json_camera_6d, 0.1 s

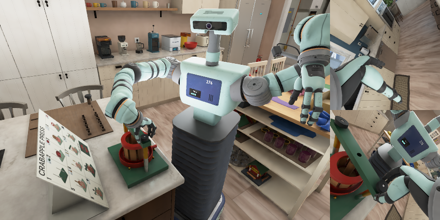R -79 107 692, 0 87 49, 66 -37 66, 42, tips 12 12 105, 18 67 105, 3 67 105. L 341 0 455, -1 87 49, 26 -48 84, 81, tips 13 10 103, 18 -89 104, 3 -90 105. Base. Camera 644, 1 -87 -49
{"right": {"position": [-0.079, 0.107, 0.692], "rotation": [-0.753, -0.328, 0.570, 0.658, -0.371, 0.656], "gripper": 0.042, "thumb": [0.012, 0.012, 0.105], "index": [0.018, 0.067, 0.105], "middle": [0.003, 0.067, 0.105]}, "left": {"position": [0.341, 0.000, 0.455], "rotation": [-0.967, -0.132, 0.218, 0.255, -0.476, 0.842], "gripper": 0.081, "thumb": [0.013, 0.010, 0.103], "index": [0.018, -0.089, 0.104], "middle": [0.003, -0.090, 0.105]}, "base": [0.000, 0.000, 0.000]}

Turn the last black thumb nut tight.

{"right": {"position": [-0.078, 0.106, 0.692], "rotation": [-0.972, -0.124, 0.200, 0.235, -0.474, 0.849], "gripper": 0.043, "thumb": [0.013, 0.012, 0.105], "index": [0.018, 0.067, 0.105], "middle": [0.003, 0.067, 0.105]}, "left": {"position": [0.341, 0.000, 0.455], "rotation": [-0.967, -0.133, 0.218, 0.256, -0.476, 0.842], "gripper": 0.081, "thumb": [0.013, 0.010, 0.103], "index": [0.018, -0.089, 0.104], "middle": [0.003, -0.090, 0.105]}, "base": [0.000, 0.000, 0.000]}
